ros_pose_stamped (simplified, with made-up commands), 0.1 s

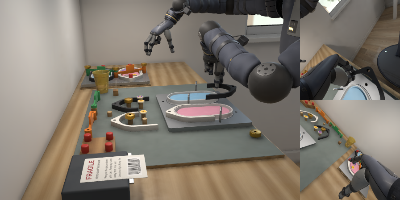R 519 -370 146, 0 1 -100, 97 26 0, 96, tips 15 -11 123, 24 104 125, 7 104 125, -10 40 66, -21 39 59. L 344 -106 64, 0 1 -100, 47 88 1, 1, tips 16 -36 125, 24 -53 126, 6 -52 125, -10 -43 56, -22 -42 51. Base. Camera 682 869 360, -8 -94 -33, -99 10 -3
right_pose: {position: {x: 0.5193, y: -0.3703, z: 0.1459}, orientation: {x: -0.608, y: -0.794, z: -0.003, w: 0.000}}
right_gripper: {position: 0.0960}
right_thumb: {thumb_x: 0.0150, thumb_y: -0.0110, thumb_z: 0.1234}
right_index: {index_x: 0.0235, index_y: 0.1040, index_z: 0.1248}
right_middle: {middle_x: 0.0066, middle_y: 0.1043, middle_z: 0.1253}
right_ring: {ring_x: -0.0100, ring_y: 0.0401, ring_z: 0.0660}
right_little: {little_x: -0.0215, little_y: 0.0387, little_z: 0.0593}
left_pose: {position: {x: 0.3440, y: -0.1063, z: 0.0638}, orientation: {x: 0.241, y: 0.970, z: 0.003, w: 0.000}}
left_gripper: {position: 0.0014}
left_thumb: {thumb_x: 0.0158, thumb_y: -0.0358, thumb_z: 0.1250}
left_index: {index_x: 0.0235, index_y: -0.0528, index_z: 0.1256}
left_middle: {middle_x: 0.0063, middle_y: -0.0516, middle_z: 0.1252}
left_ring: {ring_x: -0.0104, ring_y: -0.0429, ring_z: 0.0559}
left_little: {little_x: -0.0219, little_y: -0.0416, little_z: 0.0511}
base: {forward: 0.0000, left: 0.0000, turn_left: 0.000}

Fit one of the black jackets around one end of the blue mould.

right_thumb: {thumb_x: 0.0151, thumb_y: -0.0110, thumb_z: 0.1234}
right_index: {index_x: 0.0235, index_y: 0.1039, index_z: 0.1248}
right_middle: {middle_x: 0.0066, middle_y: 0.1045, middle_z: 0.1253}
right_ring: {ring_x: -0.0101, ring_y: 0.0404, ring_z: 0.0654}
right_little: {little_x: -0.0212, little_y: 0.0386, little_z: 0.0592}
left_pose: {position: {x: 0.3439, y: -0.1058, z: 0.0626}, orientation: {x: 0.241, y: 0.970, z: 0.002, w: 0.002}}
left_gripper: {position: 0.0000}
left_thumb: {thumb_x: 0.0158, thumb_y: -0.0538, thumb_z: 0.1191}
left_index: {index_x: 0.0217, index_y: -0.0448, index_z: 0.1228}
left_middle: {middle_x: 0.0052, middle_y: -0.0432, middle_z: 0.1208}
left_ring: {ring_x: -0.0106, ring_y: -0.0425, ring_z: 0.0557}
left_little: {little_x: -0.0214, little_y: -0.0416, little_z: 0.0511}
base: {forward: -0.0002, left: 0.0000, turn_left: 0.000}
